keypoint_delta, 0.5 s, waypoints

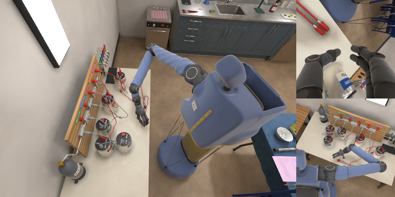R 36 1334 630, 28 78 -55, 61 -59 -53, 28, tips 0 -26 177, 15 24 178, -15 24 178. Base. Camera 1460, 5 82 57, 100 -6 0

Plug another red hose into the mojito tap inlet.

R517517485443527587484567612t500500500i500500500m500500500 B500500500
